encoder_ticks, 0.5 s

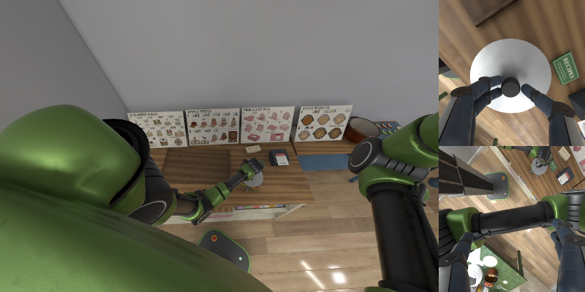R joints -4 76 129 -3 115 2, 274 -203 1613, 0 0 -100, 100 0 0, 126, tips 0 -75 146, 12 74 147, -12 74 147. L joints -18 8 79 -14 -49 -158, 565 81 922, 0 0 -100, 100 -3 0, 30, tips 0 24 145, 12 -23 146, -12 -23 146. Torso joints 823. Base. Head 33 54. Camera 96 39 1819, 49 32 -81, 54 -84 0
2003,2913,3519,2017,3354,2069,126,0,-75,146,12,74,147,-12,74,147,1839,2144,2946,1890,1491,251,30,0,24,145,12,-23,146,-12,-23,146,823,0,0,2048,2423,2662

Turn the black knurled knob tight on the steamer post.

2004,2913,3519,2017,3354,2069,126,0,-75,146,12,74,147,-12,74,147,1793,2183,2894,1658,1330,698,34,0,26,145,12,-26,146,-12,-24,146,823,0,0,2048,2423,2662
